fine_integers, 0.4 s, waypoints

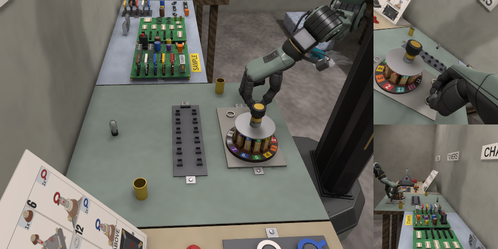R 329 262 51, 0 1 -100, 100 9 0, 9, tips 20 41 148, 31 70 150, 8 68 150, -13 51 67. Camera 454 967 572, 9 -74 -66, -99 -12 1
32917,26223,5129,-21217,-23133,-94,873,1986,4143,14801,3060,7048,14972,820,6803,14997,-1341,5133,6704

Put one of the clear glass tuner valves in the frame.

32929,26244,5063,-21215,-23131,-92,1215,1983,3925,14837,3080,7195,14983,820,6908,14998,-1336,5050,6748
